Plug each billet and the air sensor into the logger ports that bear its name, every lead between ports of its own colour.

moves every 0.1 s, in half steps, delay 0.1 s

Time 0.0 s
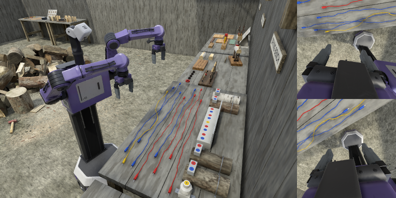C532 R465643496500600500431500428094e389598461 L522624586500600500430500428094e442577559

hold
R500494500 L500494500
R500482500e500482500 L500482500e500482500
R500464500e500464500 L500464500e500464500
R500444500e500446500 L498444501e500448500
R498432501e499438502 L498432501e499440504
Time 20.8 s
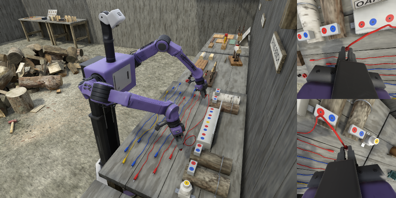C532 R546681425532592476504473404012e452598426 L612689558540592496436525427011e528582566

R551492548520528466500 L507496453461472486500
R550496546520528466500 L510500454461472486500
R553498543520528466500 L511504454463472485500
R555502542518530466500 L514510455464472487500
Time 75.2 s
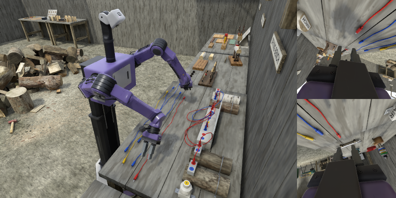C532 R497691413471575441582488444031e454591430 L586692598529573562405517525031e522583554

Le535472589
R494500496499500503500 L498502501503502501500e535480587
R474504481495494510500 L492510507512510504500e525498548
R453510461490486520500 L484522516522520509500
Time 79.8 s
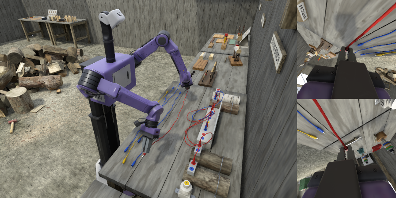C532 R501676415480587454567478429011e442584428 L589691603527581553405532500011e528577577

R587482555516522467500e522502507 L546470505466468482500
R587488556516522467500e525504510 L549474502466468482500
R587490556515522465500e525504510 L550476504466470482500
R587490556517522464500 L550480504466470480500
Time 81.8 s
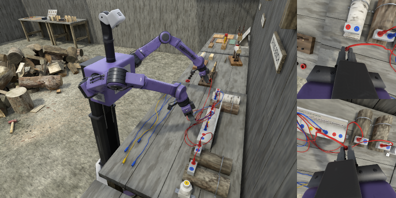C532 R570670460549587488492491401011e469590446 L632680605550586501469519407011e534587612

R583546550513518470500 L562504495466470482500
R570574543509514478500 L565510492469472483500
R556596533507510483500e553564549 L565518492474476486500
R537604521e545568537 L556528491482482489500
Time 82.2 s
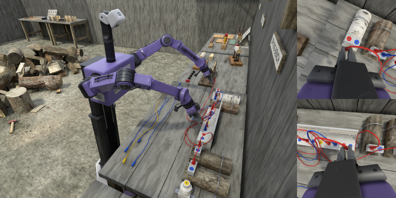C532 R583681468559580488481499402011e478597455 L644682604559580495487503401011e538595613

R518600511e532562525 L545532491489490493500
R505582502 L530530489
R498564501 L518524492
R497538499 L509516495
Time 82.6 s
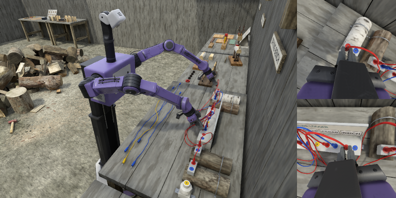C532 R585693469560579488481500402011e482606459 L649687603561579494490500400011e542603611

hold
hold
hold
hold
hold
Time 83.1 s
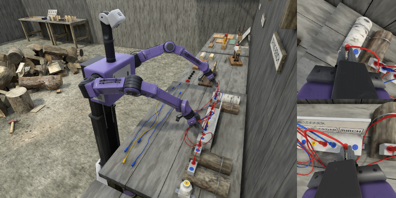C532 R585696469560579488481500402011e483607459 L649688603561579494490500400011e542604611

hold
R511502500 L511500494
R520504504 L519502487
R523506505 L521504486
R518508502 L517506488
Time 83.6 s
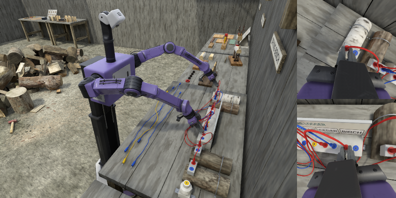C532 R587696470560579488481500402011e483610460 L651688601561579494490500401011e543607609

R510508503 L511508494
R503512501 L505510496
R501516502 L500516500
R500518500 L500518500
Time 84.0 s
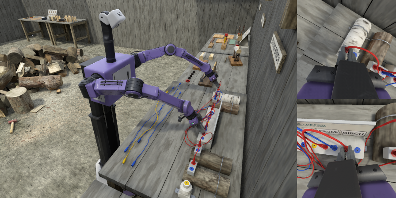C532 R588698470560579488481500402011e484612461 L653690601561579494490500401011e544609608

R500516500501500502500 L500516500
hold
hold
hold
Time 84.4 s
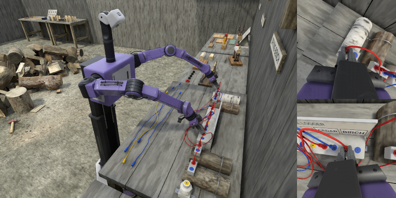C532 R588700470560579488481500402011e484614461 L653691601561579494490500401011e544610608

hold
R502512499 L501510497501500502500
R502520499501500504500 L501518497501500504500
R502528499 L501528497500500506500
R502534499502500506500 L502534499
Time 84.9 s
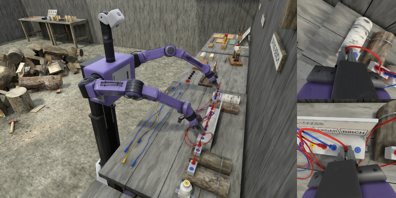C532 R588700470560579489481500402011e485615461 L653692601561579494490500400011e545612607

R502534499 L502534499
R502530499500500506500 L502530499500500506500
hold
hold
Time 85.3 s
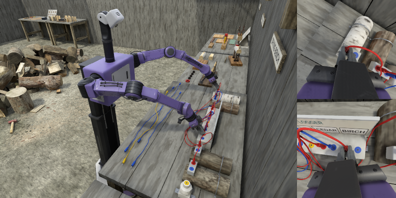C532 R588701470560579489481500402011e485617462 L653693601561579494490499400011e545614607

hold
R502516499499500504500 L501514497501502504500
R500506500500500500500 L501504497501502502500
R500500500 L499500498500500500500
R500496500499500498500 L499494498500500500500
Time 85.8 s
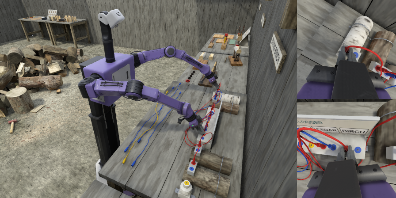C532 R588701470561579488481500402011e485615462 L653693601561579494490500400011e545612608

hold
hold
L499494498499500498500
hold
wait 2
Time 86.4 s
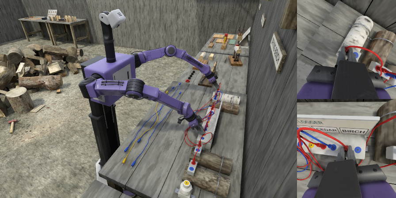C532 R588701470560579488481500402011e485614462 L653693601561579494490500400011e544611608

R500496500499500498511 L499494498499500498511
hold
hold
hold
hold
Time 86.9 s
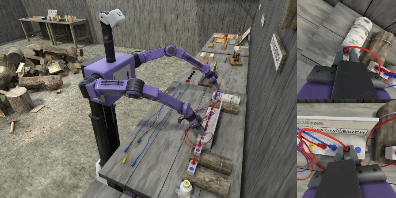C532 R588700470561578488481500402022e485613462 L653692601562578494490500400022e544610608

hold
hold
hold
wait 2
R476470504501500502500e485460482 L484480501
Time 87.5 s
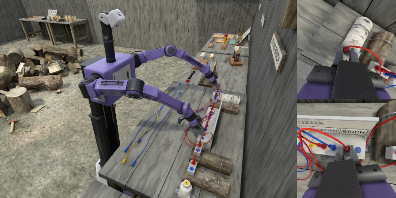C532 R588701470561578488481500402022e485613462 L653692601562578494490500400022e544610608

R451442506499498504500e472420476 L465458504503502501500
R420420502494492513500e457394462 L446438508510510505500
R401420496490486520500 L430434512518518511500
R397436489486480528500 L429446516526524514500
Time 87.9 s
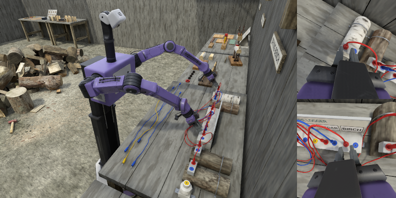C532 R576689470556582488485495401022e480600457 L645683602559580495484505401022e541599610

R405456482486478532500 L434462519532528519500
R413476475485476535500 L441476518534532520500
R416486472485478535503 L441484520536532519500e475458509
R417494468485478535500 L439490519536534519500e479464505
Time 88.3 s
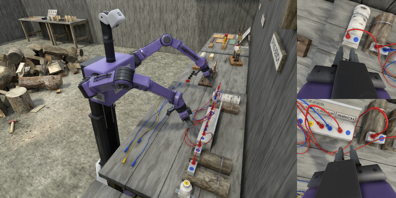C532 R564685466544589487498486401025e472592450 L636679604551586500469518407022e536589611

R416498466485478535500 L438494522536532519503
R417502463485478535500 L440498521536532519500
R419506462485478535500e476492472 L441502520536532519500
R421506462485478535500e477492476 L443508520534532520500
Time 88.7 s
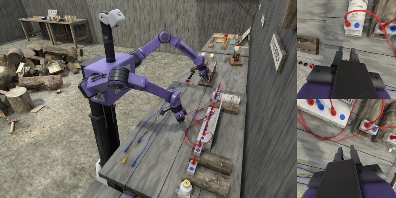C532 R550685460528594483514478404025e468589445 L625679608542590510448533421025e532584611

R421508462483478536500e479496477 L444510522534532520500
R419508461483478536500e481494483 L442514522534532520500
R419508462485478535503 L442514522534532520500
R420506460484478533500 L444514522536532519500
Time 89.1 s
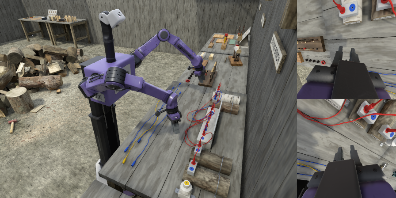C532 R537687454513596476531473409028e465588442 L616681611535592520432540439025e531580609

R421506462484478533500 L444514522536532519503
R423506461484478533500 L445514519536532519500
R421508462485478535500 L444516522534532520500
R423506461485478535500e489494493 L445516519534532520500
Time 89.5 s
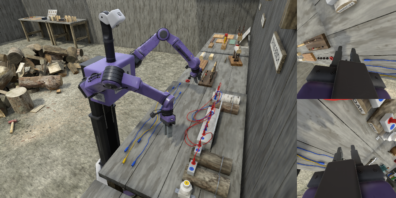C532 R526687448501595469545472415028e462586441 L608683614530590531419542458028e529577603

R422506464485478535500e489496493 L446514521534532520500
R424506463484478533500e492496494 L445514519536532519500
R423508461484478533500e493494498 L445514519536532517500e495492455
R423506461484478533500e496494499 L445516519536532517500
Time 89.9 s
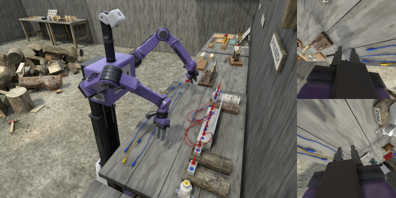C532 R514689442488591460560475424028e460585440 L599685617527586543410538481028e529575596

R423506461484480533503e496494501 L445516519534532518503
R424506463484480533500e499494503 L447516518534530520500
R424508463484478533500e499496504 L447518518534532520500
R424508463484478533500e501498504 L447520518536532519500
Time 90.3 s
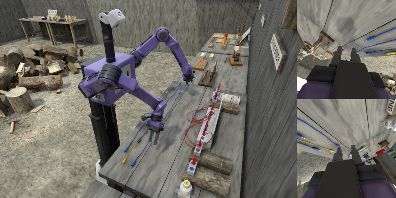C532 R502690436477584450572480434031e460584440 L591688620527580554405530504031e529575588

R426508464484478533500e503500503 L448522516536532519500
R426510464484478533500e506502504 L450524515536532517500
R426512464484478533500e510506505 L452528515534532518500
R426520464484478533500e515512506 L452534515534530518500
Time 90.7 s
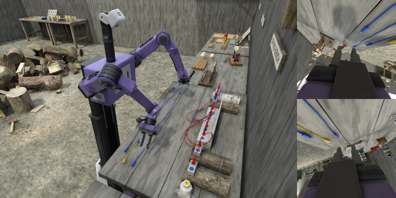C532 R489692429469572438584490446031e460584440 L582692622531570565405515529031e529578576

R427528466485480531500e520520504 L456540513532530519500
R434544470486484526500e528534501 L463548511529524515500
R447558474490488520500 L473554507521520512500
R464560483494492513500 L485552505513512506500
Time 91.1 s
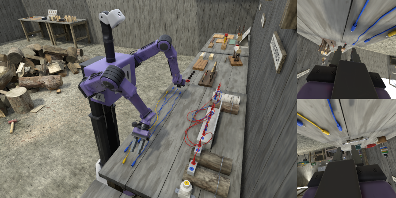C532 R478699424466563430589499455031e464589441 L576700624534563570410502543031e532587566

R482554491 L492544503
R493536498499498503500 L498528501503502501500
hold
hold
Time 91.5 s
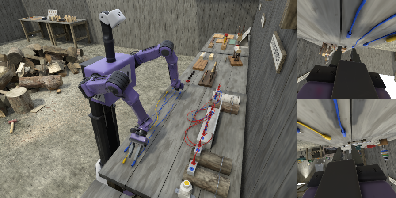C532 R477704423465562429590500456031e468594441 L575705624535562571410500544031e534593563

hold
hold
R504518505500498500495 L499518496500500500494
R505536509500498500491 L496538495500500500491
R506552511e524546502 L496554495
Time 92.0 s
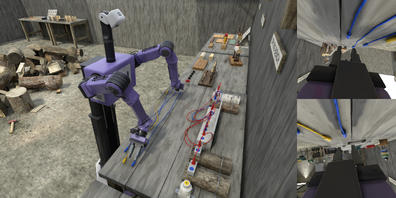C532 R477706423466562429590500456022e469596442 L575706624535562571410500544022e535595563

R505554507 L497556497
R503546503 L499548496
R501536502 L497536499
R499522503 L497522499
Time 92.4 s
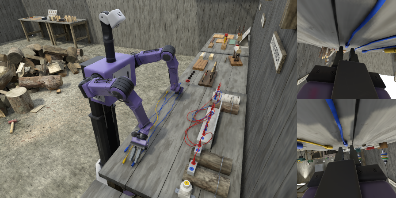C532 R478714424466561429590500457022e472603442 L575714623535561571410500544022e537602561

Le506508506
R500504500 L500504500
R500502500500498500478 L500504500498500501477
hold
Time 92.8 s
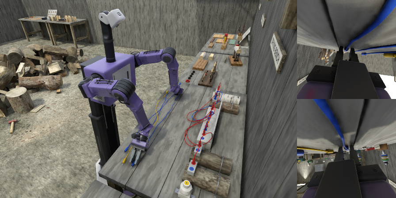C532 R478716425466561429590500457022e473604442 L574716623535561571410500544012e538603562

hold
hold
hold
hold
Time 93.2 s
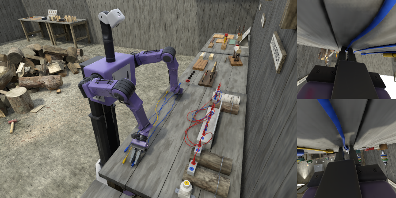C532 R478716425466561429590500457011e473604442 L574716623535562571410500544011e538603562

hold
hold
R502478499502502499500 L504466499497498499500
R502454499501504497500e476456491 L504426499495496498500
R504428499504510488500e456432483 L503388497485490494500
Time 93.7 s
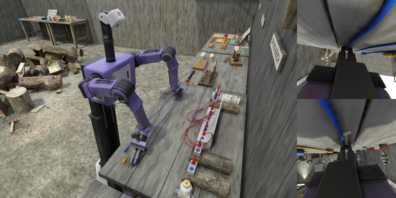C532 R478713425466562429590500457011e472602442 L575712623534562570410501543011e537599562

R501420497505516479500e442422480 L499372492477482493500
R507420495509522471500e430418476 L500374481467476490500
R513428495510526467500e425428473 L504386469463472490500
R525436491510528463500 L511402454458470489500
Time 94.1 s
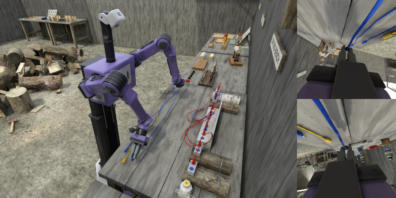C532 R479701424468569435585490448011e462589438 L575692621531571564406511532011e527577572

R532442489511530460500 L516414442458470489500
R538448487511532460500 L521428425458470489500
R543452483511532460500 L523438414458472489500
R548458481512532460500e438482475 L524452405458472489500e471474563
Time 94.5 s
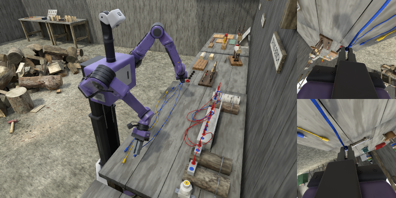C532 R484692422474580445571477433011e450582434 L578679610526582551403523512011e517565586

R554464479512530460500 L527464400458470489500e484486550
R557468480512530460500 L530476397457470487500e495496535
R559472480512530460500 L531482394457470487500
R560476479512530460500 L530486392457472487500
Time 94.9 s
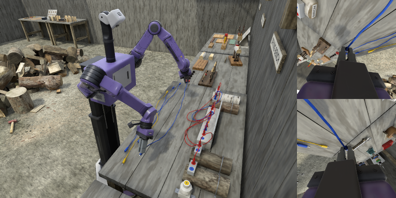C532 R494686419486589456549468419011e442581430 L584674592525591533406531487011e515563592

R562480478512530460500 L528488393458472489500
R564484478511530458500 L530488390458472489500
R564486478513530457500e476514481 L530488390460470488500
R564486478513532457500e480518479 L530488390459470487500
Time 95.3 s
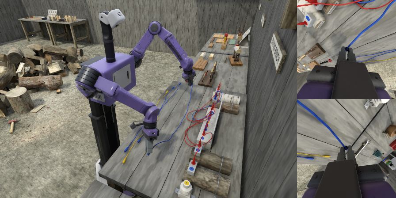C532 R503684416498593463530465411011e438582428 L588673577527595518411532468011e517564593

R564488478513530459500e483518481 L530488390459470487500
R566488477512530460500e491516486 L530488390457472487500
R567488479512530460500e494516487 L530488390457472487500
R567488479511532458500 L530488392457472487500
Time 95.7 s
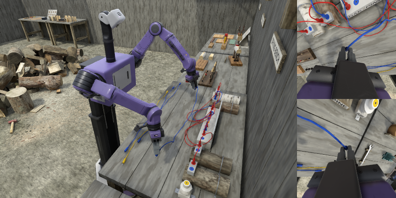C532 R514682412512594469506468406011e437585425 L593671559532595502420528447011e519565590

R567488479511530458500 L530488390457470487500
R566490477511530458500 L530488390457470487500
R566492477513530459500 L531490388457472487500
R568494476513530459500 L531496390457472487500
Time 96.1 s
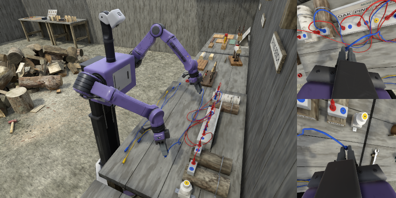C532 R525680409528592471483475405011e437587424 L598669541540591487432520429011e520567583

R571496478512530460500e515518495 L531506390457472487500
R569500478511530458500 L531522394460472488500
R571502478511530458500 L528540399464474489500
R572508475510528461500 L524568411471480491500
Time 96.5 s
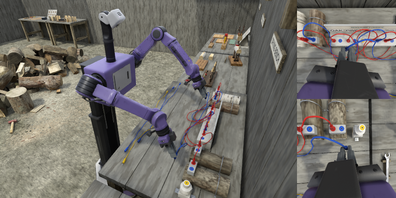C532 R536680406543585471463488408011e440590423 L604671524549583474445507417011e522572573

R574516474510526467500 L519592428478486493500
R565528475507518477500 L513606453485492494500
R554534479505510483500 L509606476
R539536484 L504588492
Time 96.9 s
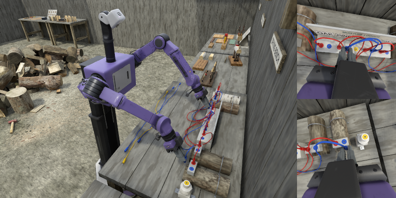C532 R548684401553579470451500413011e448594425 L607689514554579470451500413011e527583561

R526530489501502496500e525532500 L498568501
L496540501
hold
hold
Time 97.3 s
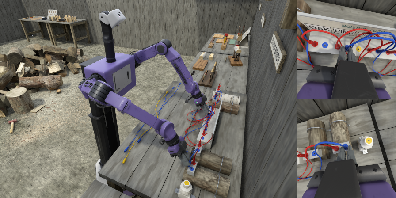C532 R550687400554579470450500413011e451598425 L606695514554579469451500413011e529588558

hold
R500500500
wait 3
R511502500 L506502494
R519506500 L512504485
R523508498 L515508482
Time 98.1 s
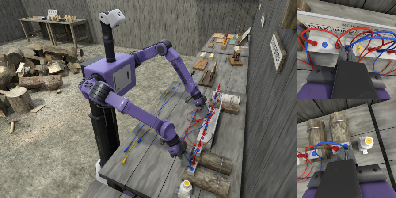C532 R551688400554579470450500413011e452599425 L607696514554579469451500413011e529589557

R518508498 L514508485
R510510499 L507510491
R504510501 L503510497
R501514502500500500500 L500514500500500500500
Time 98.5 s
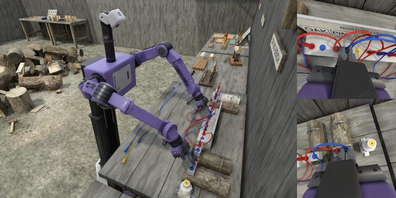C532 R554689400554579470451500413011e454601426 L609697512554579469451500413011e530592557

R500518500 L500518500501500502500
R500518500501500502500 L500518500
hold
hold
